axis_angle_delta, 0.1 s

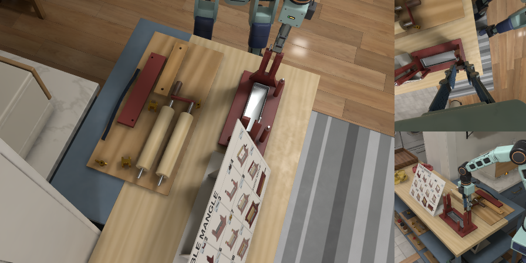R 456 98 239, 0 -1 -100, -97 26 0, 26. Base. Camera 1169 -136 1108, -42 2 -91, -8 100 5

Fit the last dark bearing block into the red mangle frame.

position: 0.1 -0.3 -0.6; gripper: 1.5
